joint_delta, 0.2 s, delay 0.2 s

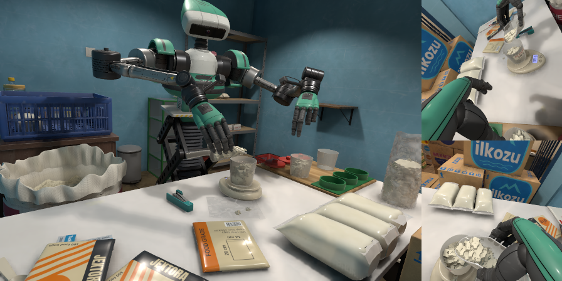R joints 84 57 -87 98 59 -44 69, 609 -183 910, 8 40 -91, 99 -16 2, 51, tips 16 12 125, 21 78 126, 4 77 126, -13 76 121, -27 74 109. L joints 66 38 -48 85 75 -73 -19, 592 137 942, -1 1 -100, -60 80 1, 96, tips 15 12 123, 24 -106 124, 6 -106 126, -10 -40 66, -21 -39 60. Torso joints 246. Base. Camera 1207 -572 1083, -85 49 -22, 48 87 7

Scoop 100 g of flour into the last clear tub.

R501518503519495493512485t502557477i499468491m501480494r501493498l500498500 L501492495503489502515500t500500499i500500500m500499500r500500500l500500500 B500500500
